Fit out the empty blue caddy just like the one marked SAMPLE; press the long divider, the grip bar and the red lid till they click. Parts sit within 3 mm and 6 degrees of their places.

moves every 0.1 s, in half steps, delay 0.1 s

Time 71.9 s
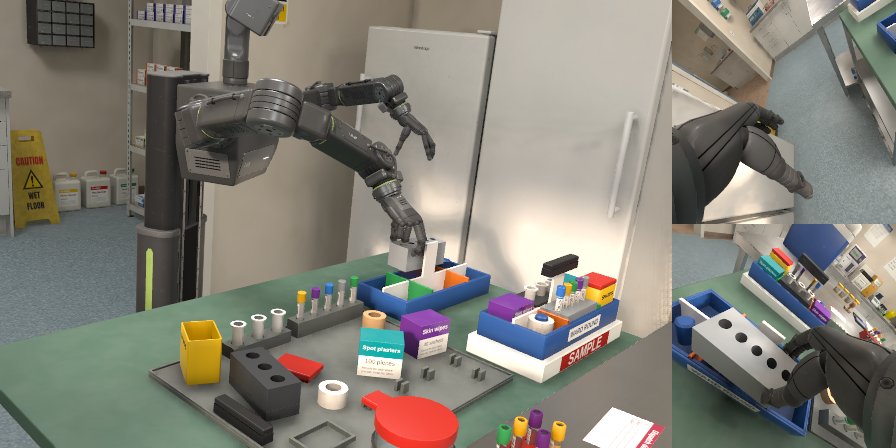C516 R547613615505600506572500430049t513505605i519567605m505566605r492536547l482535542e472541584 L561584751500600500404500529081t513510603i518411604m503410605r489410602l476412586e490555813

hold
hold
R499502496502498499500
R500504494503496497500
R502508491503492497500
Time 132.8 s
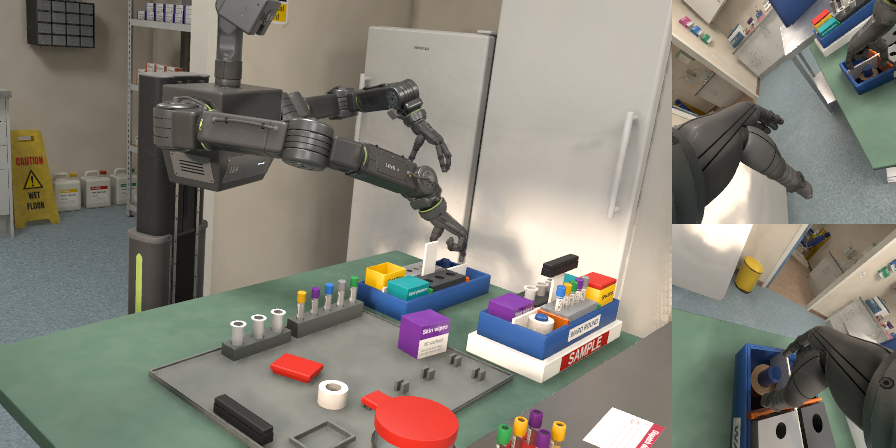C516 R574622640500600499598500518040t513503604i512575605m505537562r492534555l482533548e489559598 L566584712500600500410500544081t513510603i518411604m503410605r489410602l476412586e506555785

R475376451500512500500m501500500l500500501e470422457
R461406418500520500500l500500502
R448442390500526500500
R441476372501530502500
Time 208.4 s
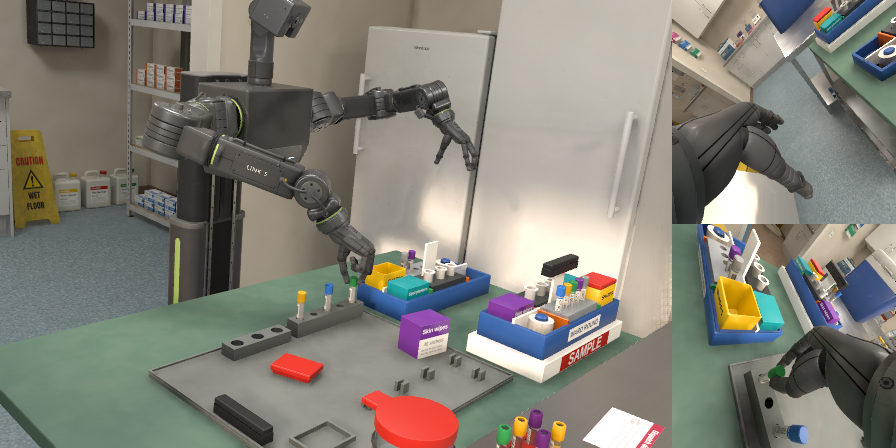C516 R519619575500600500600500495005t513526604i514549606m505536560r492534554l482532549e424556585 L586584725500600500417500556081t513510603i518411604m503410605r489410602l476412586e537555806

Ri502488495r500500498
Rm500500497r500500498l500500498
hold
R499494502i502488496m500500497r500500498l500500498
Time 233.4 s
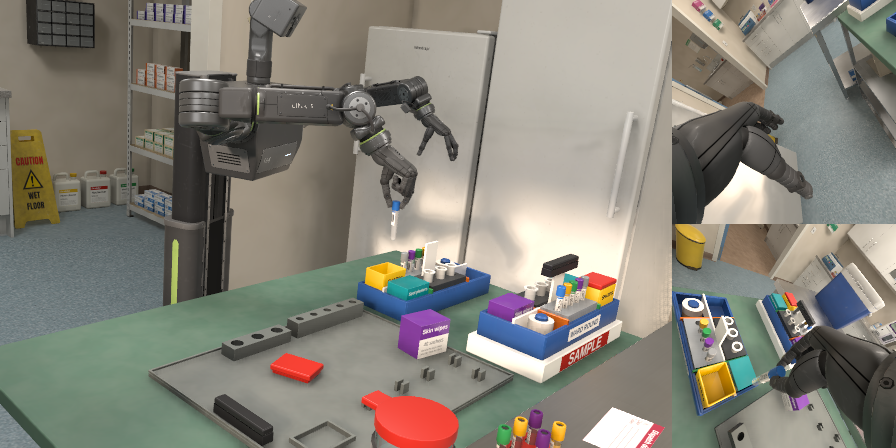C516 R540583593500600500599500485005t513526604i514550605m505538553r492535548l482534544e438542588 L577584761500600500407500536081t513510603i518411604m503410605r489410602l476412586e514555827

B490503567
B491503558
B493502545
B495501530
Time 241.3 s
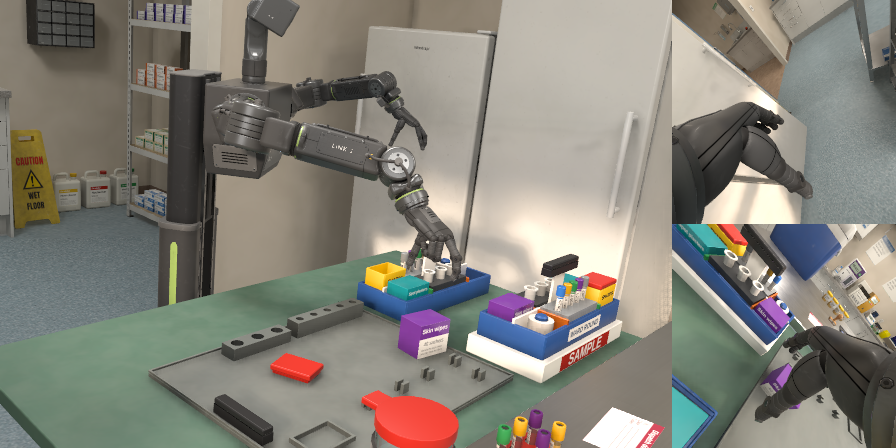C516 R554607564500600497578498438081t513492604i520587605m505588605r492534555l482533550e462552593 L560584793500600500401500515081t513510603i518411604m503410605r489410602l476412586e481555845

R484528419504528499500i500499500m500498500
R484528417504530499500i500499500m500497500
R485526421502528499500
R486522433502524499500
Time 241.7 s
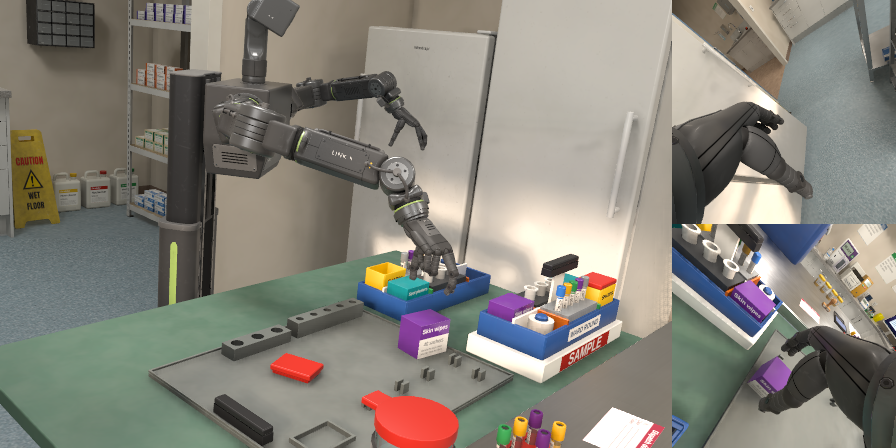C516 R552611551500600499568500427070t513498604i520580605m505581605r492534555l482533550e466554594 L560584793500600500401500515081t513510603i518411604m503410605r489410602l476412586e481555845

R488516447502518499500
R492510465500512500500
hold
hold
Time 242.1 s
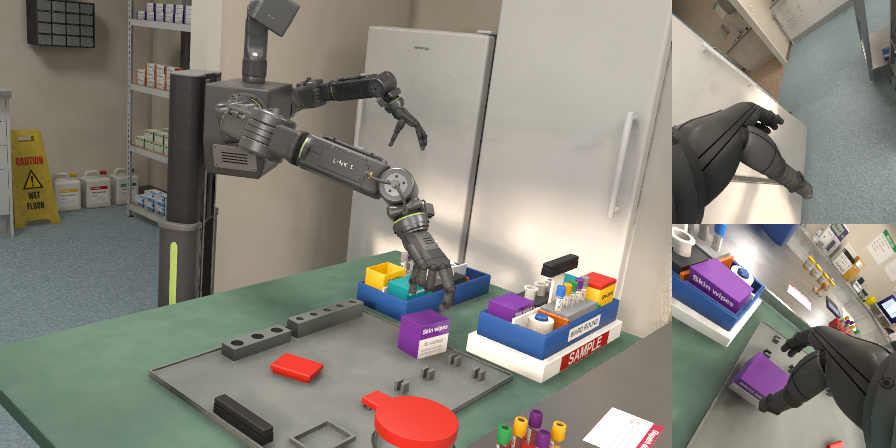C516 R551614544500600501561501421069t513498604i520580605m505581605r492534555l482533550e469555595 L560584793500600500401500515081t513510603i518411604m503410605r489410602l476412586e481555845

hold
hold
R499516502499500498500
R497534503
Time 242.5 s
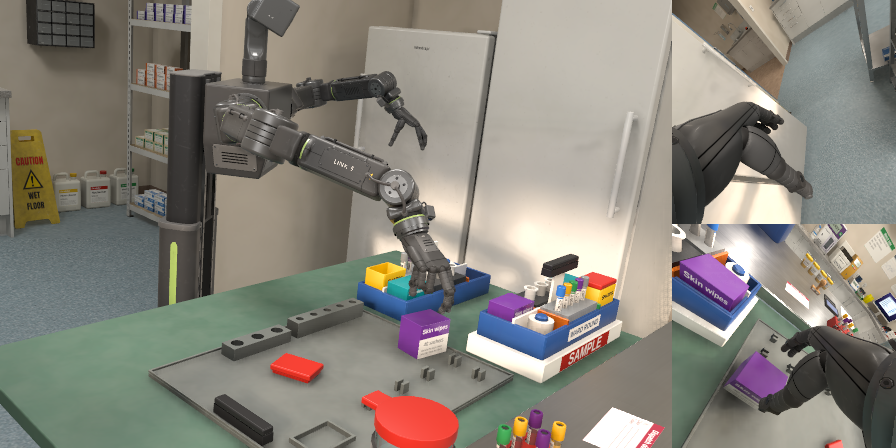C516 R551614543500600500560500420069t513498604i520580605m505580605r492534555l482533550e470555595 L560584793500600500401500515081t513510603i518411604m503410605r489410602l476412586e481555845

R497548503
R496550501t499504500i500497500m500497500
R498542501t500507500i500495500m500495500
R498530501i500495500m500495500
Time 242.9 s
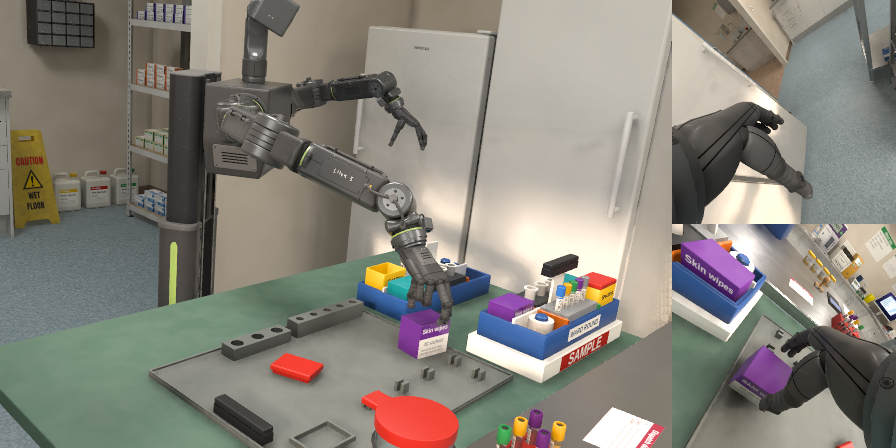C516 R550621543500600500560500420066t513500604i520578605m505579605r492534555l482533550e471558595 L560584793500600500401500515081t513510603i518411604m503410605r489410602l476412586e481555845

R499518502t500506500i500495500m500495500
Rt500506500i500495500m500495500
Rt500506500i500495500m500495500
Rt500505500i500495500m500495500
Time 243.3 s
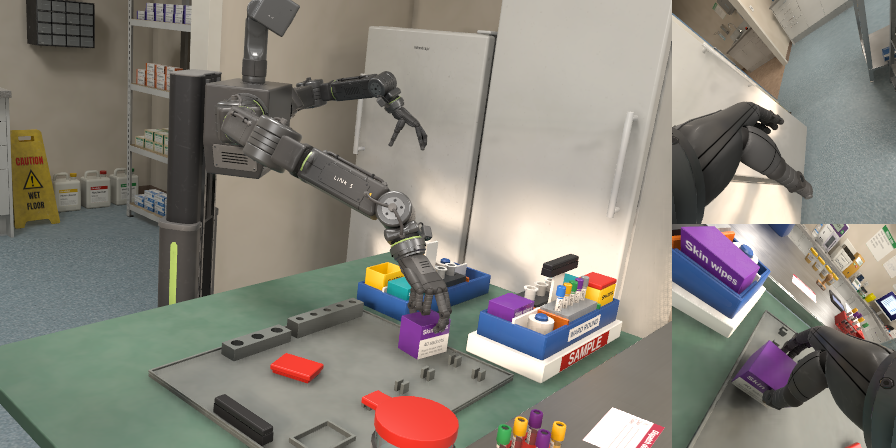C516 R551624543500600500560500420052t513508604i520572605m505572605r492534555l482533550e472559596 L560584793500600500401500515081t513510603i518411604m503410605r489410602l476412586e481555845

Rt500499500i501500500m500498500
R496498501500502500500t500505500i500498500
Rt500511500i500496500m500497500r500500498l501501498
hold
R498500501i499495500m500495499r500500497
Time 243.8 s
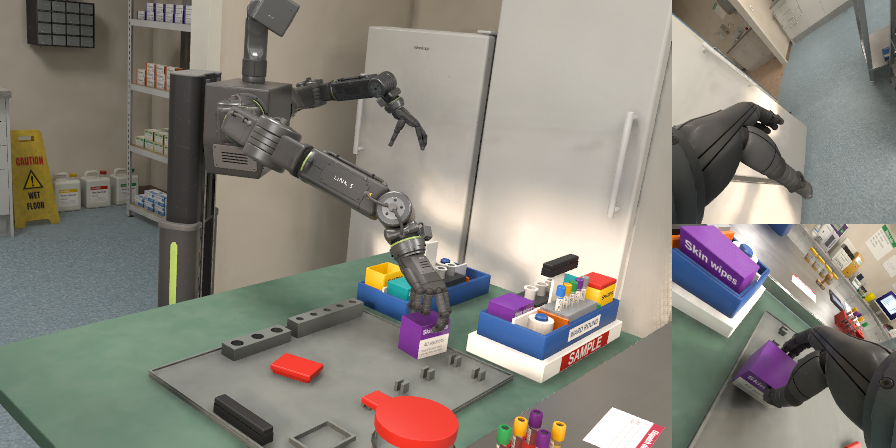C516 R550624543500600500560500420049t513509605i520571605m505571605r492534554l482533549e472559596 L560584793500600500401500515081t513510603i518411604m503410605r489410602l476412586e481555845

Rt501509499i499494500l500500498
Rr500500498
Rr500500498l500500498
hold
Rr500500498l500501498
R499494502
R500474506r500500498l500501498
R505448517500498500500
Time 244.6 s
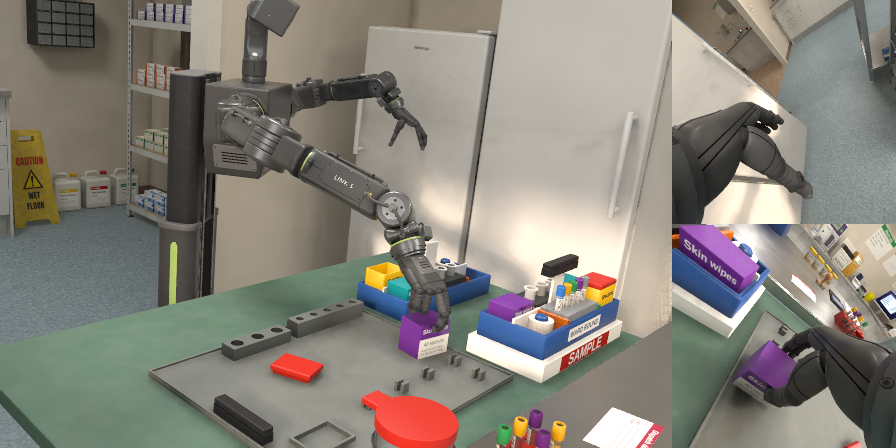C516 R550624543500600500560500420049t513509604i520570605m505571605r492534550l482534545e472559596 L560584793500600500401500515081t513510603i518411604m503410605r489410602l476412586e481555845

R516434547
R531430583500496500500r500501499
R542440611500494500500e496464501
R549450627500494500500e508466506
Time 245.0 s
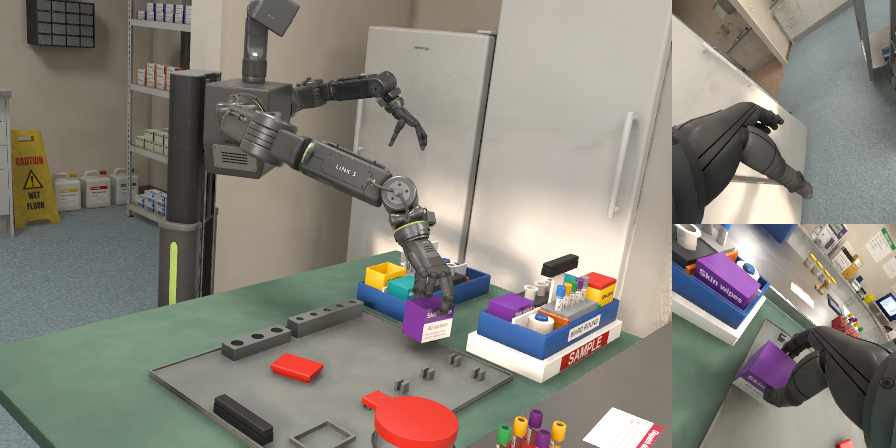C516 R553615550500600500561500420049t513509604i520570605m505571605r492534548l482535543e469555595 L560584793500600500401500515081t513510603i518411604m503410605r489410602l476412586e481555845

R553460635500492500500e520468511
R551464637500492500500
R554464638500492500500m500496500r500501499l500500499
R552464639500492500500
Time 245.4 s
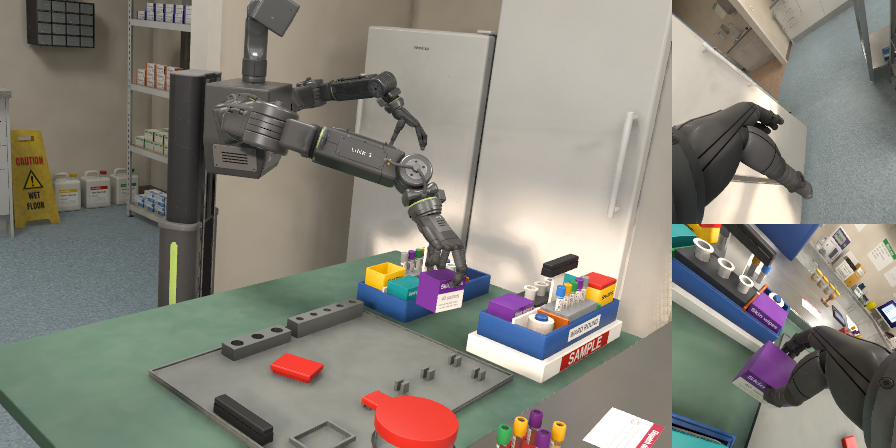C516 R560610568500600500563500423049t513509604i520570605m505571605r492534548l482535543e471551596 L560584793500600500401500515081t513510603i518411604m503410605r489410602l476412586e481555845

R554466638
R552466639500494500500e558474533
R554466638500492500500e564472539
R553466636e566470545
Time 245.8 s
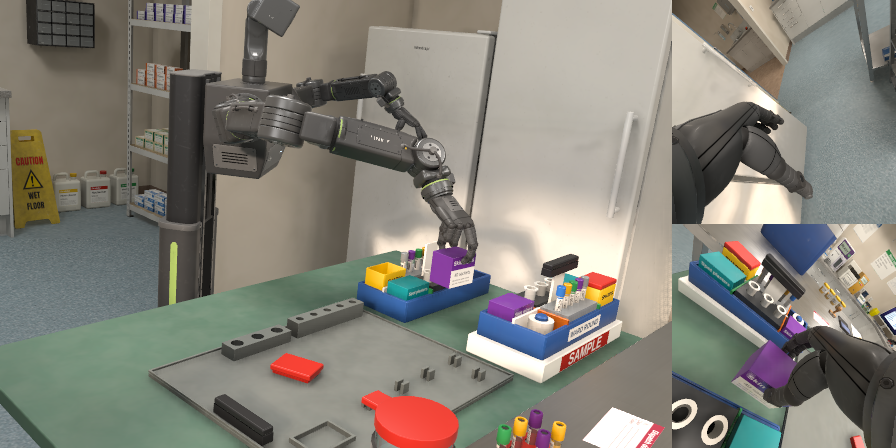C516 R569605589500600499566499425049t513509604i520570605m505571605r492535547l482535542e478548599 L560584793500600500401500515081t513510603i518411604m503410605r489410602l476412586e481555845

R553466636502492499500e569472550
R551470637502492499500e571474556
R551478635
R549494627500494500500
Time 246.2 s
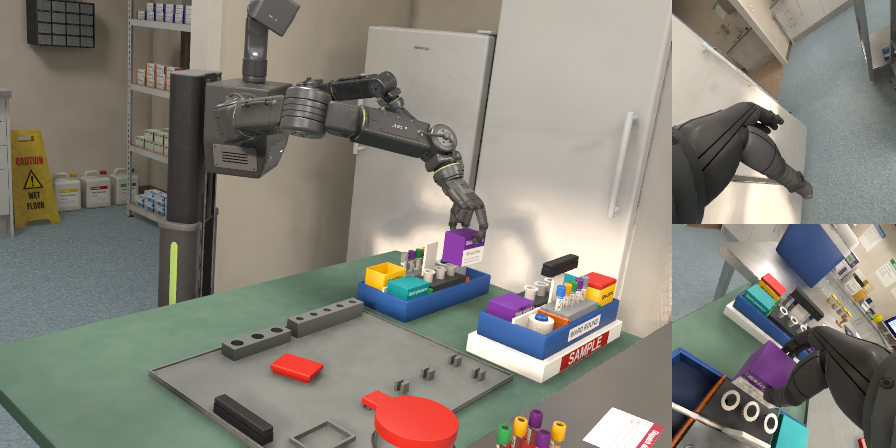C516 R577600610500600500569499427049t513509604i520570605m505571605r492535547l482535542e488543606 L560584793500600500401500515081t513510603i518411604m503410605r489410602l476412586e481555845

R539524603500494500500
R526552574
R514566540
R503564518
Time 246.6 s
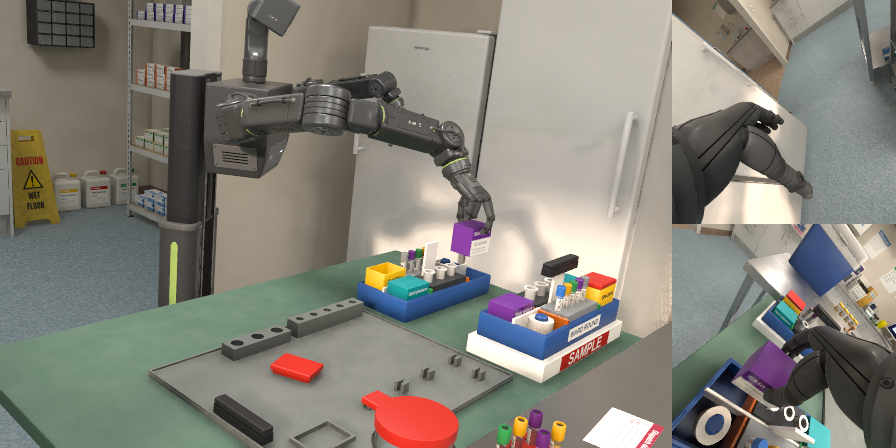C516 R584601627500600499571499429049t513509604i520570605m505571605r492535547l482535542e497543615 L560584793500600500401500515081t513510603i518411604m503410605r489410602l476412586e481555845

R499544504
Re506508505
hold
hold
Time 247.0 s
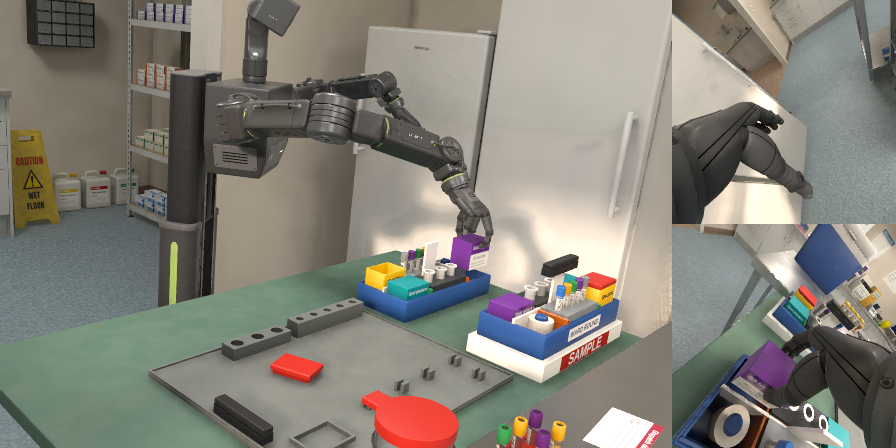C516 R585610629500600499571499430049t513509604i520570605m505571605r492535547l482535542e500547616 L560584793500600500401500515081t513510603i518411604m503410605r489410602l476412586e481555845

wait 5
R497498497
hold
hold
hold
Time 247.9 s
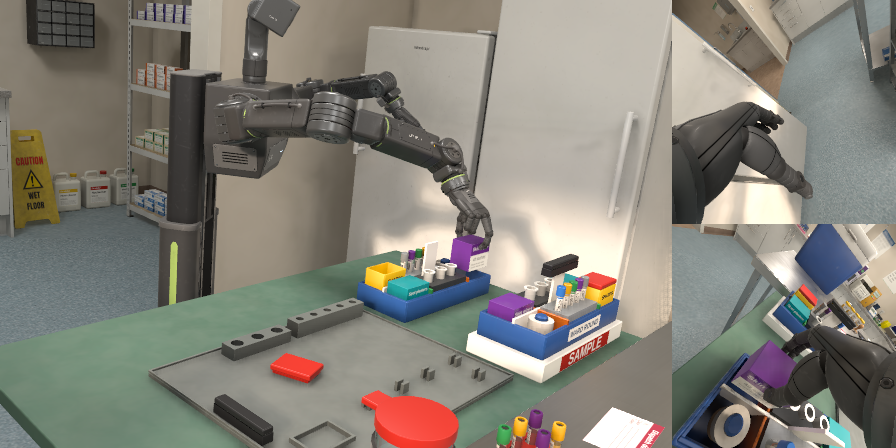C516 R585610629500600499571499430049t513509604i520570605m505571605r492535547l482535542e499547616 L560584793500600500401500515081t513510603i518411604m503410605r489410602l476412586e481555845

hold
R498506501
R501512502498500501500
R501516502
R498516501
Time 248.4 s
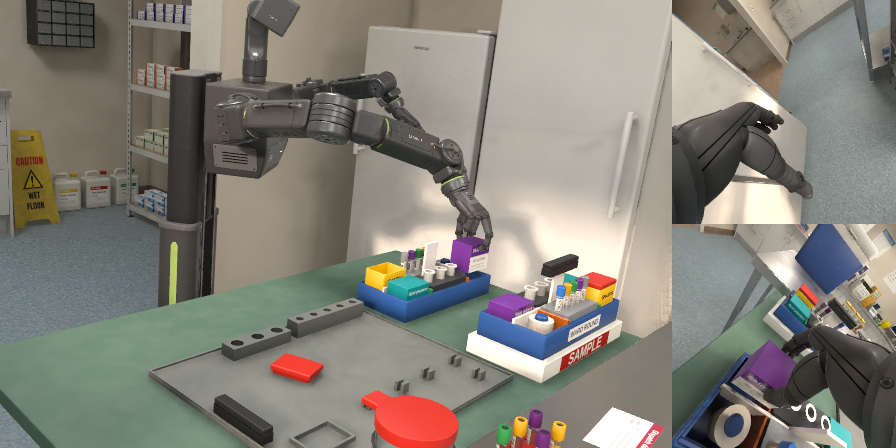C516 R585611629500600499571499430049t513509604i520570605m505571605r492535547l482535542e500547616 L560584793500600500401500515081t513510603i518411604m503410605r489410602l476412586e481555845

R496514499
R493514498
R493516498
R494522500
